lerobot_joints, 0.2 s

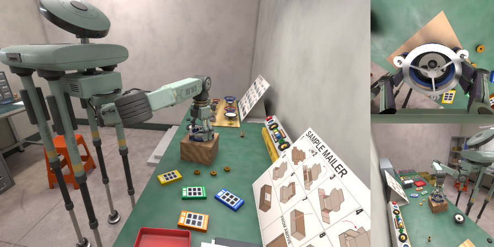R joints 31 108 -80 116 -69 91 25, 587 211 117, 0 -1 -100, 88 -47 0, 104. Torso joints 611. Base. Camera 947 -542 533, -47 79 -40, 87 50 -2
{"j1.pos": 31.0, "j2.pos": 108.3, "j3.pos": -80.2, "j4.pos": 116.4, "j5.pos": -69.4, "j6.pos": 90.7, "j7.pos": 25.3, "grip.pos": 86, "t1.pos": 610.9, "forward.pos": 0.0, "left.pos": 0.0, "turn_left.pos": 0.0}

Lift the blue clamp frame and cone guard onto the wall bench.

{"j1.pos": 31.0, "j2.pos": 108.1, "j3.pos": -80.3, "j4.pos": 116.4, "j5.pos": -69.4, "j6.pos": 90.6, "j7.pos": 25.2, "grip.pos": 80, "t1.pos": 610.8, "forward.pos": 0.0, "left.pos": 0.0, "turn_left.pos": 0.0}
